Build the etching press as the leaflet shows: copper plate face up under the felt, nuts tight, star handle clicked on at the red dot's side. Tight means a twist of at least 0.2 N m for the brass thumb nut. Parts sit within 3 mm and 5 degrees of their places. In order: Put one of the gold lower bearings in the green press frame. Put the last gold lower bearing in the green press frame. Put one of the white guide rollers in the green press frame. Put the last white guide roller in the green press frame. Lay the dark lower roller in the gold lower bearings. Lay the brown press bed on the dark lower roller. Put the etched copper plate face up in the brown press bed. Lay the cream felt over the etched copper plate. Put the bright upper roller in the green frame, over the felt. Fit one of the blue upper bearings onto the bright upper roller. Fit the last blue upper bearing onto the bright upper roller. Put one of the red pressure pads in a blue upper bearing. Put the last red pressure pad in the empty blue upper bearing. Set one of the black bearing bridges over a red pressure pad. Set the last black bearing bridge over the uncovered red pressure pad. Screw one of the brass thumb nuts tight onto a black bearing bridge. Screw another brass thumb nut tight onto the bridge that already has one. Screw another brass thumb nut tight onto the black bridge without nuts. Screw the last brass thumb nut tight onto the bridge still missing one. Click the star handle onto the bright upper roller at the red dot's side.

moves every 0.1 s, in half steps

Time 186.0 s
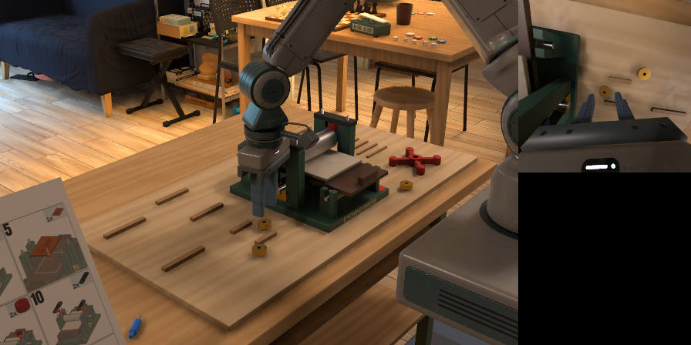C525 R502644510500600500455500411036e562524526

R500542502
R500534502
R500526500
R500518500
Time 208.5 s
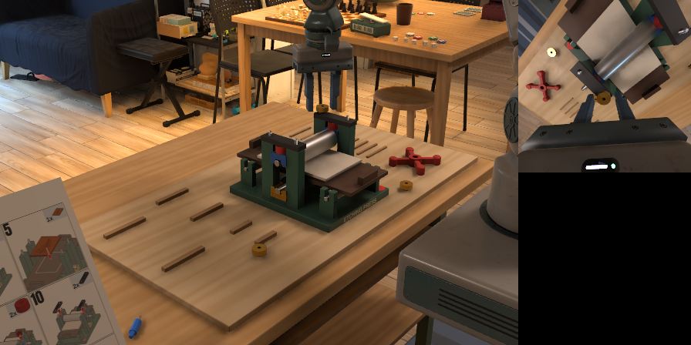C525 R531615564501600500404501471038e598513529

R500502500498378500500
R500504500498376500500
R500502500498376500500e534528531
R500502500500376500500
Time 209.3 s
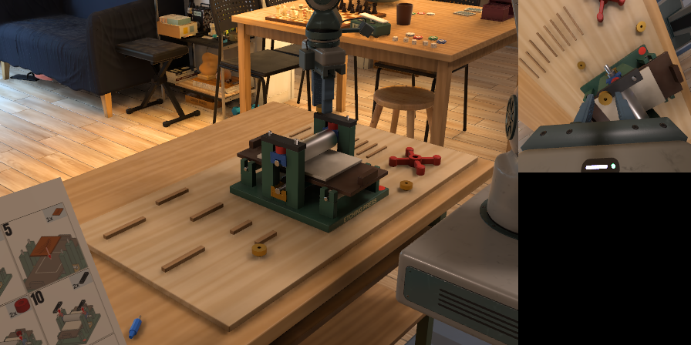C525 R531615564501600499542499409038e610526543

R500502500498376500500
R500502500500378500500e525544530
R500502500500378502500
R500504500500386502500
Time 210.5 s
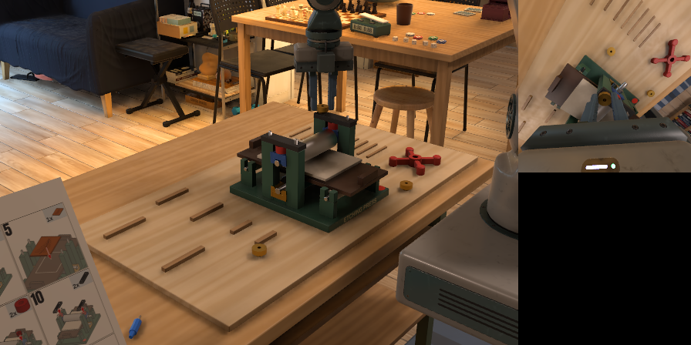C525 R531615564501600500600499506023e616538551

hold
R500502500500526500500e499494496
R500502500500570500500
R500502500500604500500
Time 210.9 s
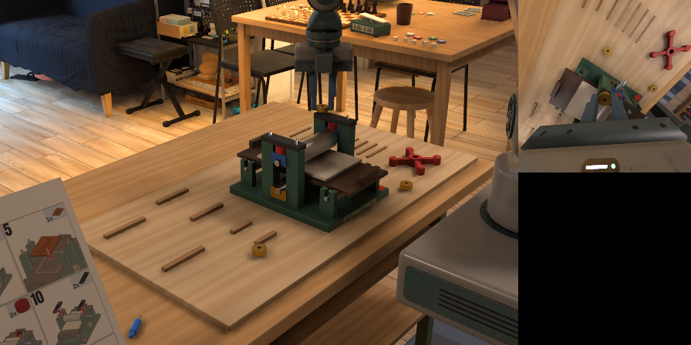C525 R531615564501600500599499486023e615537550

R498502500500618500500e483452470
R498502500500620500500
R498502500502620498500e478454467
R496502501502620498500
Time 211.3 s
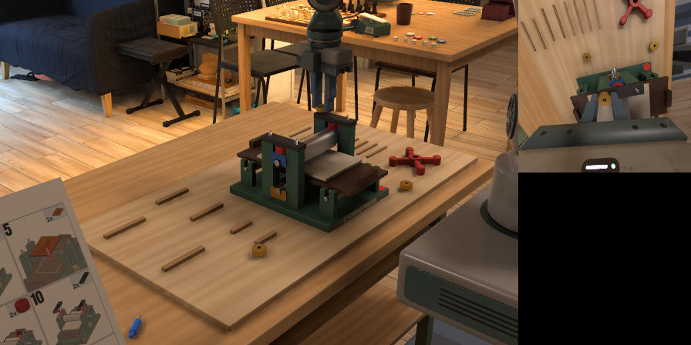C525 R531615564501600499557499418023e612528544

R496502501502620500500
R496502501502620500500e474458464
R494502503502618500500
R494502503502620500500
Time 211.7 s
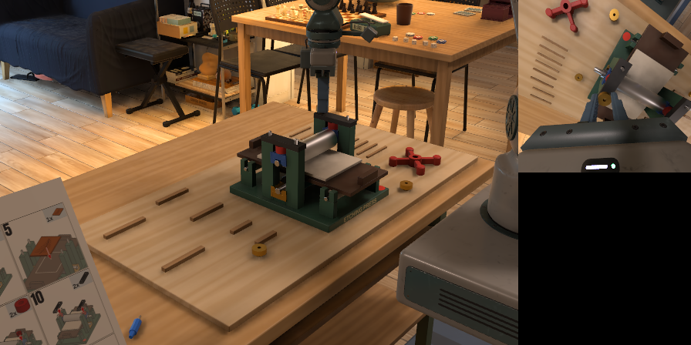C525 R531615564502600499477499403023e606520538

R494502503502620500500e471464460
R494502503502620500500
R494502503502620500500
R495502505504620499500e470472465
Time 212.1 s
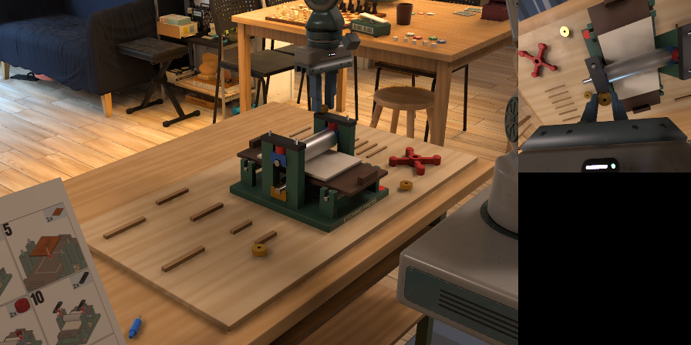C525 R531615563501600498413500451023e599514531

R495502505504620499500
R497502505504618499500
R497502505502618500500e472478466
R497502505502620500500
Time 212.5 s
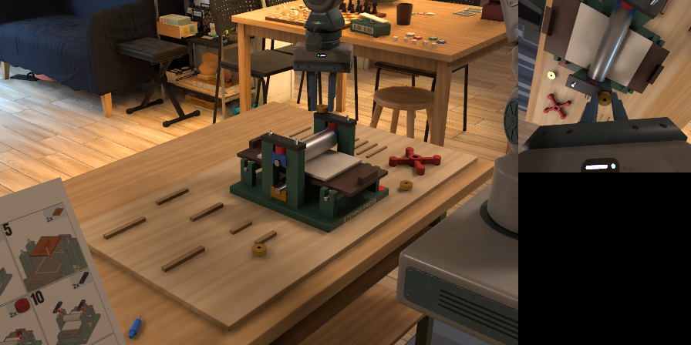C525 R531615563501600499405502531023e593510525

R497502505502620500500
R497502505502620500500e475486472
R499502504502620498500
R499502504502620498500
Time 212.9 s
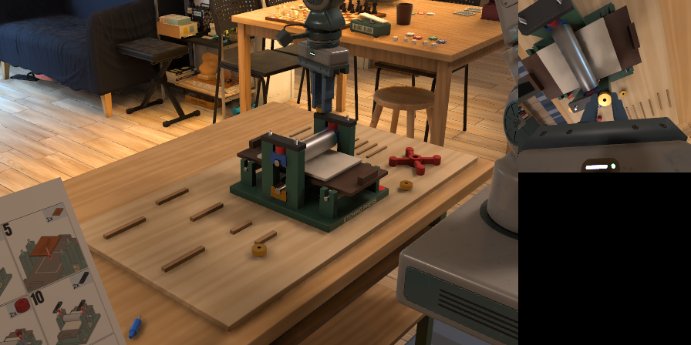C525 R531615564501600499450502587023e588508520

R498502502502620498500e477490473
R498502502502596500500
R498502502502552500500
R498502502502518500500
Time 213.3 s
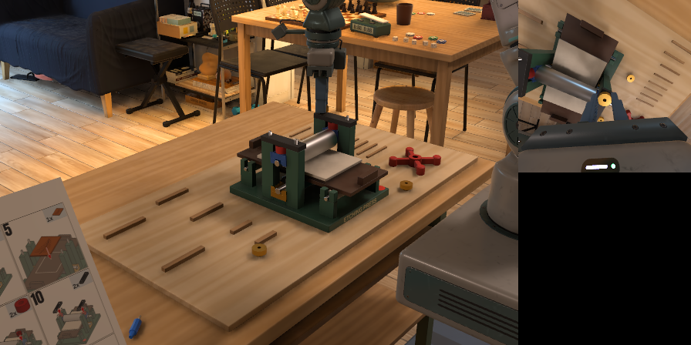C525 R531615564501600499520501598023e584507517

hold
hold
R500502500500502500511
hold
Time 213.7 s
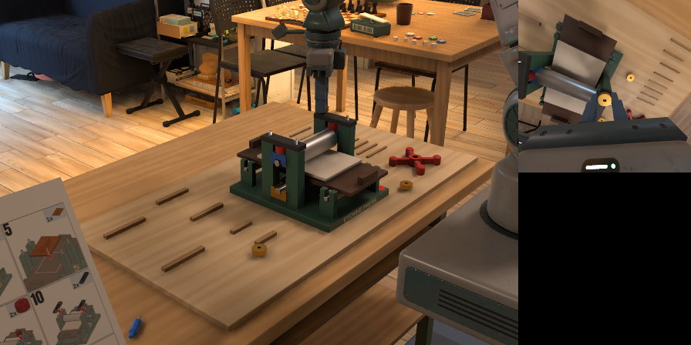C525 R531615564501600499521500598032e584507517

hold
hold
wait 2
R500478502500498500500
R501458504500488500500
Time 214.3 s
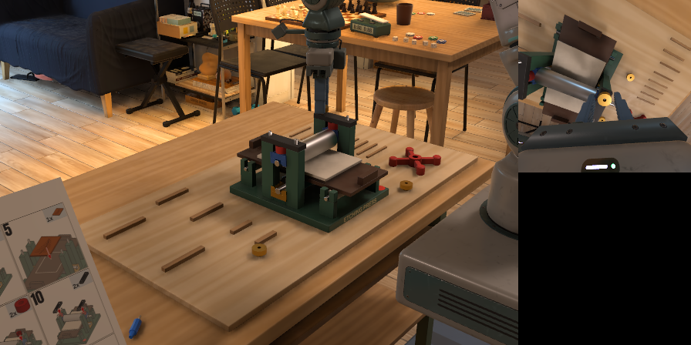C525 R531614564501600499522501598034e584507516

R504460511500462500500
R505482519500434500500
R507500527500416500500e524508522
R509508527500410500500e525512530
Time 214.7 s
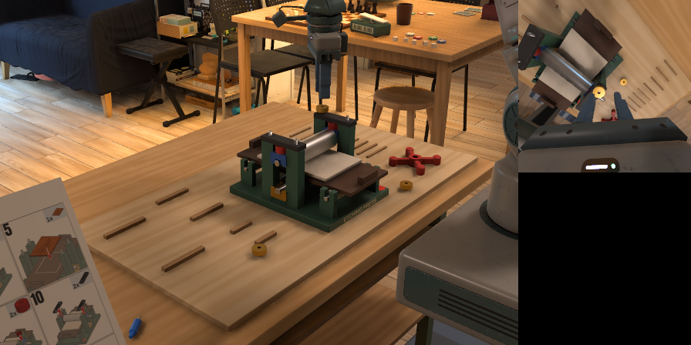C525 R532608567501600500483500599034e588506517

R511512527500410500500
R509514527500410500500
R507516527500408502500
R509520527500408502500
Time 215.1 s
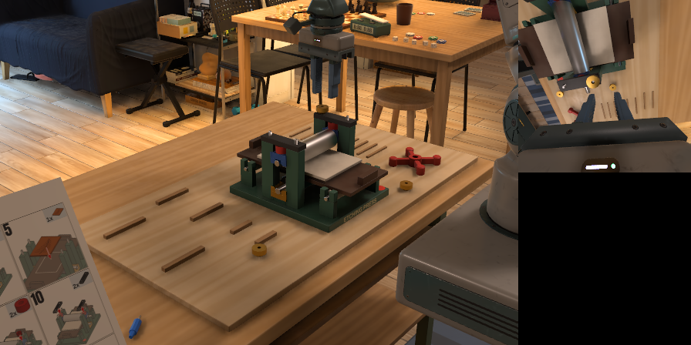C525 R533610572501600500434501575034e592510524

R509524527500410500500e527524538
R509530527500410500500
R509536529500410500500
R511544527500410500500
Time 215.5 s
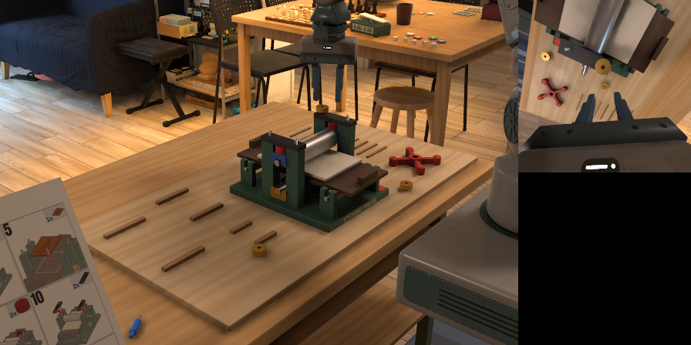C525 R535616578500600500401500513034e597515532

R508560525502412500500e522542547
R508576525502416500500
R508588521500432500500
R505592515500450500500
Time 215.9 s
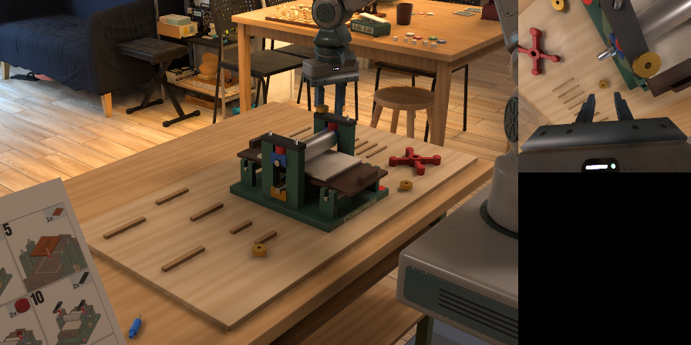C525 R537630583500600500409500458034e600526543

R503584508502472500500
R503568504502486500500e498532523
R502538502e502518512
R500516500e503504504
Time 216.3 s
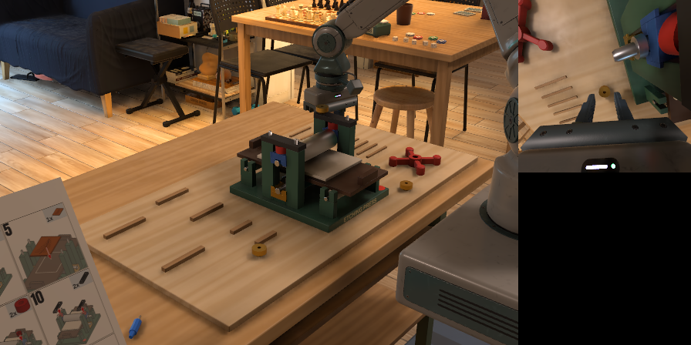C525 R537643584500600500416501445034e599534548

R500502500e501494496
Re501494496
hold
hold
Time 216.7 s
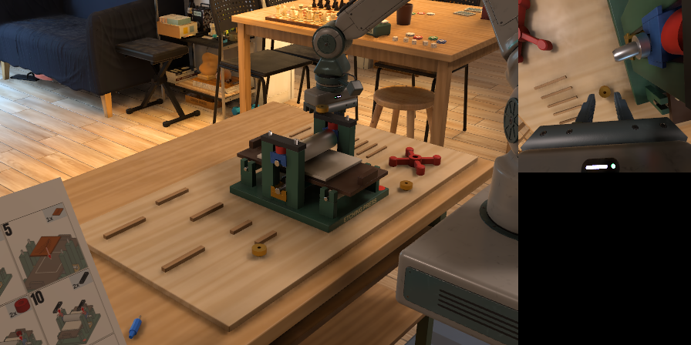C525 R537643584500600501416501446034e599533548

R500518500498500500500
R500534500
R500540500
R498534500
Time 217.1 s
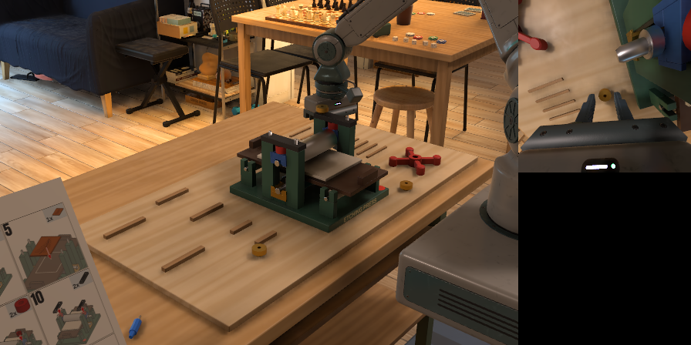C525 R537648584500600500416500446034e598536550

R500526500
R500520500
R500510500
hold
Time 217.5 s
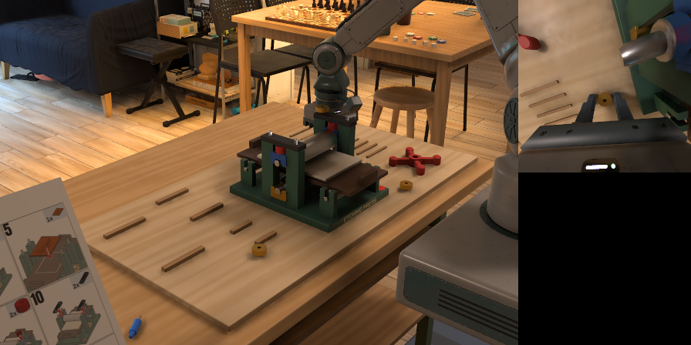C525 R537652584500600500416500446034e597538551

hold
hold
R500502500500500500466
hold
hold
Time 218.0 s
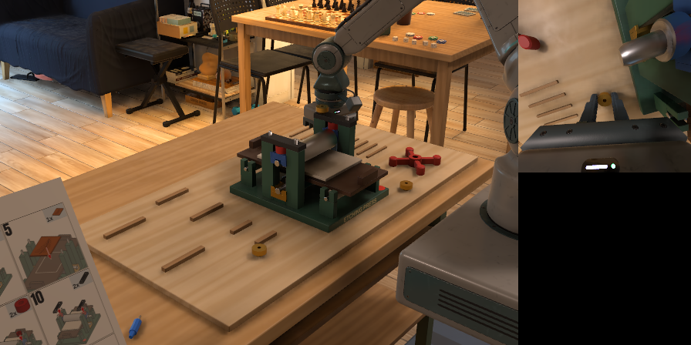C525 R537652584500600500416500446025e597538551

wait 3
R500476500
R500448500
R500420500
R500412498e525454469
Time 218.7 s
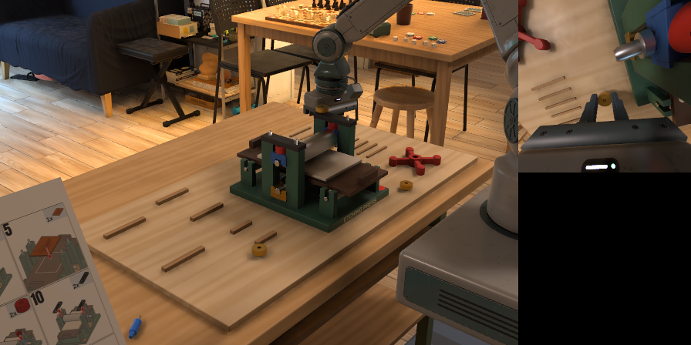C525 R537643584500600500416500446025e598533548

R500404500
R502402500
R500402498498494500500
R501406494498484500500
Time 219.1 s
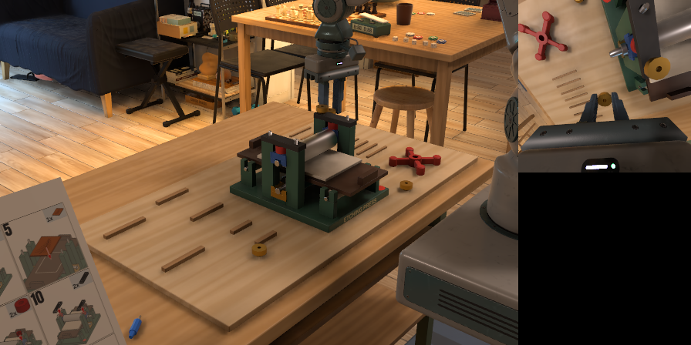C525 R537623584500600500417500445025e602524541

R503418483500460500500e527468471
R505434473500436500500
R506456464500418500500
R506474464500412500500
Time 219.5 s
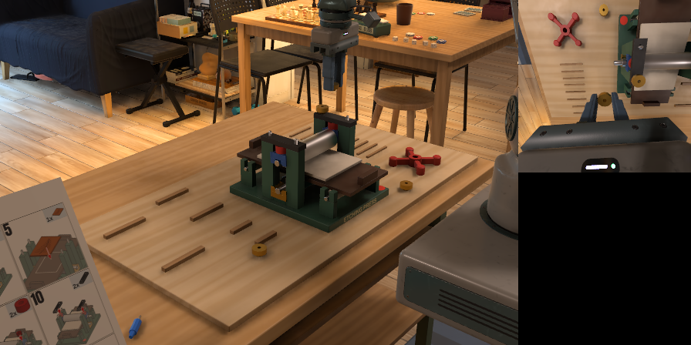C525 R538608579500600500444500417025e608519536

R508488462500408500500e534498496
R508496462500408500500e535506502
R508500464500410500500e534510506
R506502462500410500500e532510507
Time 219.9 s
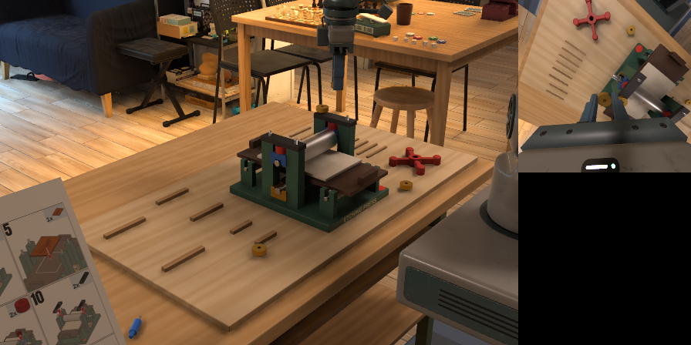C525 R539607573500600500497500400025e615520537

R506502462500410500500e530512507
R506504462500410500500e530514507
R506504462498410500500e530518509
R506504462498408500500e528520511
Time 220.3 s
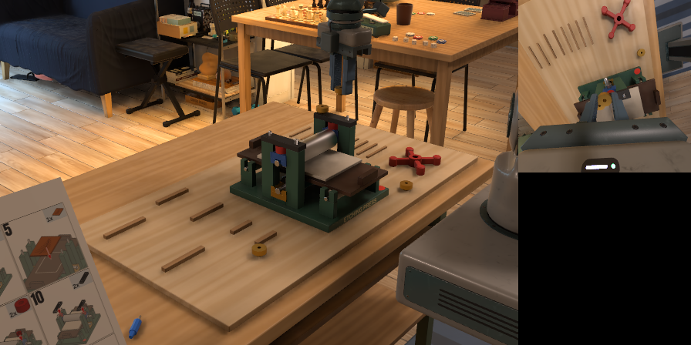C525 R541607564500600499562499422025e621523539

R508504462500408500500e529522513
R508504462500410500500e527524514
R506508464500414500500e525526514
R505516469498420500500
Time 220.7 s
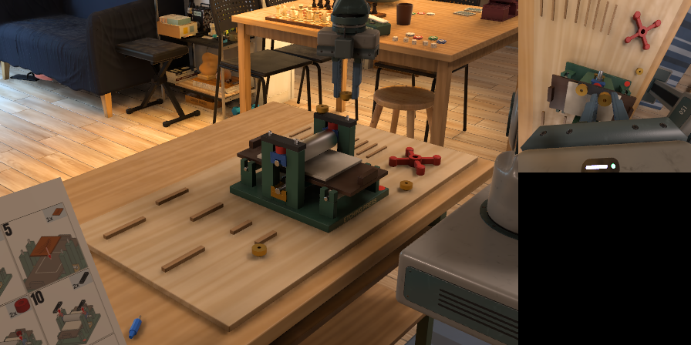C525 R542607557501600499596499474025e626529542

R504526477498442500500
R504530485500466500500
R501522494500486500500
hold
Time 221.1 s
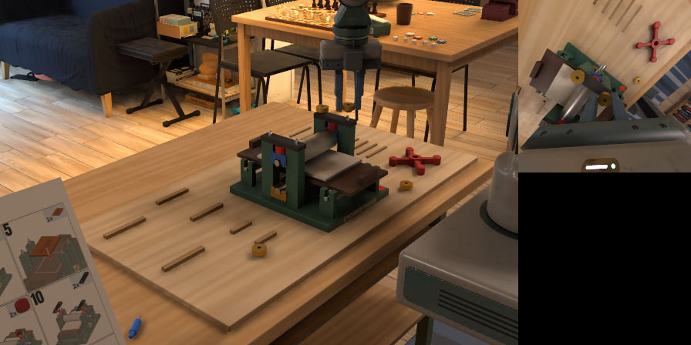C525 R543612554501600499600499503025e628533545

R500504500
R500502500500500500500
hold
R500504500
R498506498
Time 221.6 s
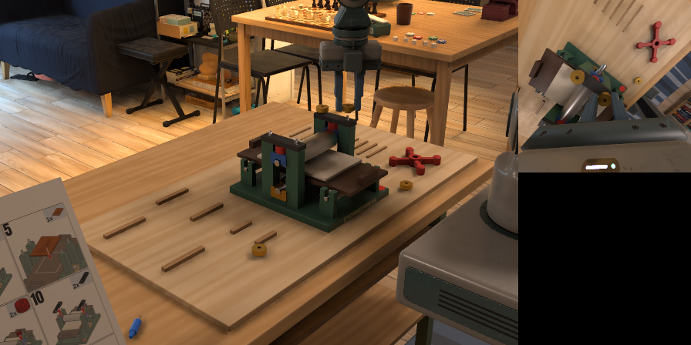C525 R543612554501600498600499503025e628533545

R498508498
R498510498500498502500
R500510500
R500510500
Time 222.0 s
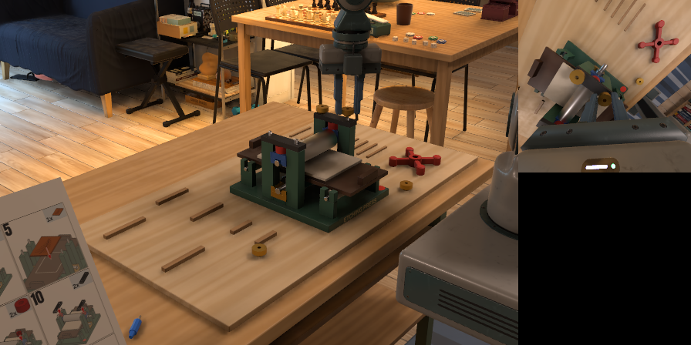C525 R542613553500600498600500504025e628534545

R500508500
R500508500
R500508500
R500508500
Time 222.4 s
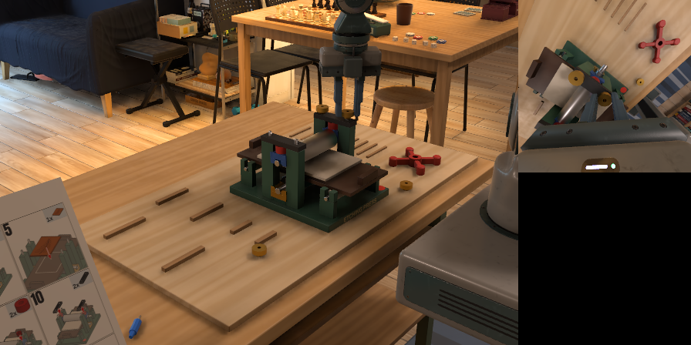C525 R542615553500600499600500504025e627534546

R500508500
hold
hold
R500506500500546500500e494480489
R498506500500590498500
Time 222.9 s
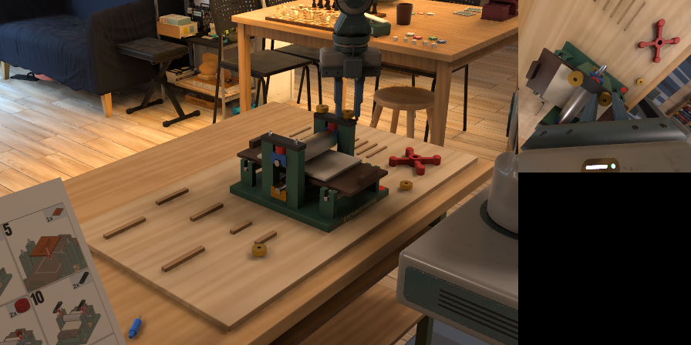C525 R543615553500600499600500495025e627533545

R498506500500614498500
R498506500500616498500e477448461
R498506500500618498500
R496506501500618498500
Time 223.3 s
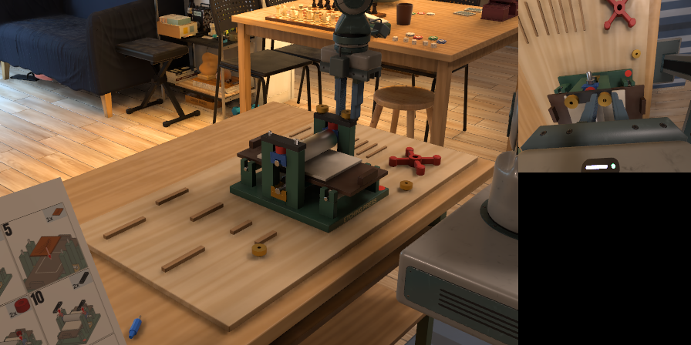C525 R543615553500600499566499425025e622523538

R496506501502616498500e466450457
R496506501502616500500
R496506501500616500500
R496506501500618500500e462460456
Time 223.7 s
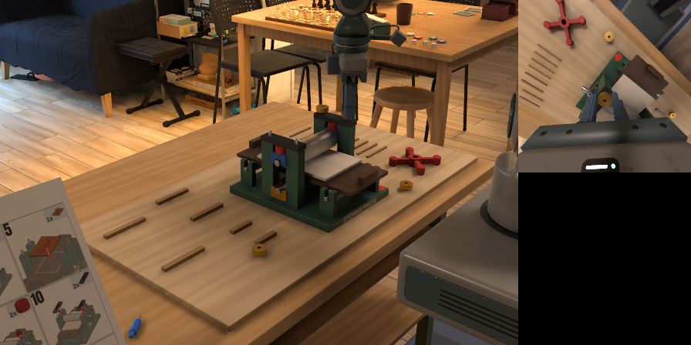C525 R543615553500600499491499400025e615514530

R496506503500616500500
R496506503500616500500
R496506503502616500500e463470462
R496506503502618498500
